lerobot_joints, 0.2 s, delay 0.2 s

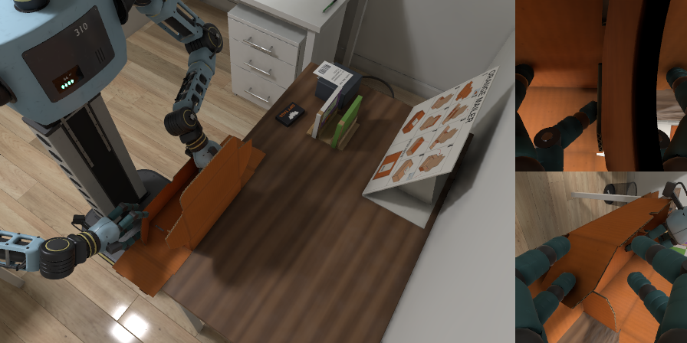R joints -17 53 -11 115 99 -61 -79, 332 -155 872, 4 82 -57, 3 57 82, 50, tips 19 -33 131, 19 33 131, -19 33 131, -19 -33 131. L joints 19 36 -65 116 -5 -77 -18, 433 104 826, 63 1 -78, -3 100 -1, 110, tips 17 63 131, 19 -64 130, -19 -6 130, -19 8 130. Torso joints 746. Base. Camera 819 -337 1776, -29 46 -84, 83 56 1
{"right_j1.pos": -16.8, "right_j2.pos": 52.7, "right_j3.pos": -11.4, "right_j4.pos": 115.0, "right_j5.pos": 98.9, "right_j6.pos": -60.7, "right_j7.pos": -79.5, "right_grip.pos": 45, "right_thumb_x.pos": 18.7, "right_thumb_y.pos": -33.1, "right_thumb_z.pos": 130.8, "right_index_x.pos": 18.6, "right_index_y.pos": 33.0, "right_index_z.pos": 130.9, "right_middle_x.pos": -18.6, "right_middle_y.pos": 32.8, "right_middle_z.pos": 131.2, "right_ring_x.pos": -18.6, "right_ring_y.pos": -32.5, "right_ring_z.pos": 130.8, "left_j1.pos": 19.1, "left_j2.pos": 35.7, "left_j3.pos": -64.7, "left_j4.pos": 116.5, "left_j5.pos": -4.6, "left_j6.pos": -77.2, "left_j7.pos": -17.6, "left_grip.pos": 99, "left_thumb_x.pos": 16.6, "left_thumb_y.pos": 62.6, "left_thumb_z.pos": 130.7, "left_index_x.pos": 18.6, "left_index_y.pos": -63.7, "left_index_z.pos": 130.4, "left_middle_x.pos": -18.6, "left_middle_y.pos": -5.8, "left_middle_z.pos": 129.8, "left_ring_x.pos": -18.6, "left_ring_y.pos": 8.4, "left_ring_z.pos": 130.5, "t1.pos": 745.7, "forward.pos": 0.0, "left.pos": 0.0, "turn_left.pos": 0.0}

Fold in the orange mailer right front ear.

{"right_j1.pos": 0.7, "right_j2.pos": 45.3, "right_j3.pos": -22.3, "right_j4.pos": 106.7, "right_j5.pos": 94.2, "right_j6.pos": -67.4, "right_j7.pos": -76.5, "right_grip.pos": 44, "right_thumb_x.pos": 18.7, "right_thumb_y.pos": -32.2, "right_thumb_z.pos": 131.5, "right_index_x.pos": 18.6, "right_index_y.pos": 32.5, "right_index_z.pos": 131.1, "right_middle_x.pos": -18.6, "right_middle_y.pos": 32.7, "right_middle_z.pos": 131.3, "right_ring_x.pos": -18.6, "right_ring_y.pos": -33.4, "right_ring_z.pos": 130.8, "left_j1.pos": 18.7, "left_j2.pos": 35.5, "left_j3.pos": -65.3, "left_j4.pos": 115.4, "left_j5.pos": -5.4, "left_j6.pos": -76.6, "left_j7.pos": -17.2, "left_grip.pos": 96, "left_thumb_x.pos": 19.0, "left_thumb_y.pos": 61.8, "left_thumb_z.pos": 131.2, "left_index_x.pos": 18.6, "left_index_y.pos": -61.8, "left_index_z.pos": 132.0, "left_middle_x.pos": -18.6, "left_middle_y.pos": 8.2, "left_middle_z.pos": 122.1, "left_ring_x.pos": -18.6, "left_ring_y.pos": -3.1, "left_ring_z.pos": 125.0, "t1.pos": 745.0, "forward.pos": 0.1, "left.pos": 0.0, "turn_left.pos": 0.0}
